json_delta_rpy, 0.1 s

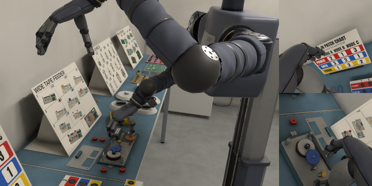R 380 -109 73, 0 1 -100, 97 25 0, 58, tips 15 10 124, 23 82 125, 6 84 125, -10 40 66, -21 39 59. L 560 253 503, 0 0 -100, -100 0 0, 96, tips 15 12 123, 21 -106 124, 4 -106 125, -13 -107 122, -28 -104 102. Base. Camera 475 1068 699, -12 -93 -35, -99 10 7

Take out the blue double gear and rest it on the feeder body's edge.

{"right": {"position": {"x": 7.0, "y": 7.7, "z": -3.4}, "rotation": {"roll": -0.3, "pitch": 0.1, "yaw": -9.8}, "grip": 0.59, "thumb": {"thumb_x": 0.0, "thumb_y": -3.3, "thumb_z": 0.0}, "index": {"index_x": 1.0, "index_y": 2.0, "index_z": -0.1}}}
